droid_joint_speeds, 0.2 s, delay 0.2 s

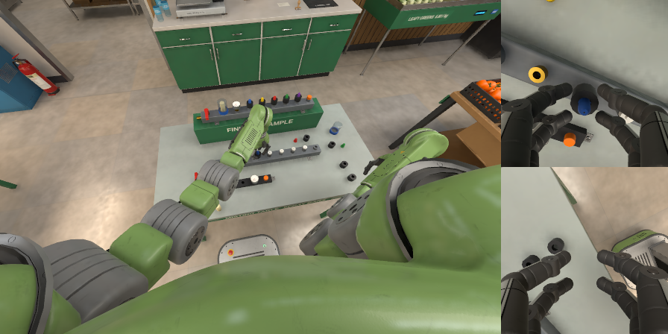R joints 60 -4 51 66 117 151 -96, 294 -575 971, 0 0 -100, -89 46 0, 29, tips 18 -23 147, 18 22 146, -18 22 147, -18 -22 147. L joints -35 41 13 36 144 110 -68, 550 -134 906, 0 0 -100, 38 -92 0, 28, tips 18 22 147, 18 -22 146, -18 -22 146, -18 22 146. Torso joints 801. Base. Head -10 62. Camera 97 -15 1629, 46 -8 -88, -18 -98 0

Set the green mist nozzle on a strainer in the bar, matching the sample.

[0.00, -0.01, 0.01, 0.00, -0.01, 0.01, 0.00, 0.77, 0.000, 0.000, 0.000, 0.000, 0.000, 0.000, 0.000, 0.000, 0.000, 0.000, 0.000, 0.000, 0.09, -0.44, 0.64, 0.30, -0.43, 0.75, -0.39, 0.78, 0.000, 0.000, 0.000, 0.000, 0.000, 0.000, 0.000, 0.000, 0.000, 0.000, 0.000, 0.000, 0.000, 0.000, 0.000, 0.00, 0.00, 0.00]
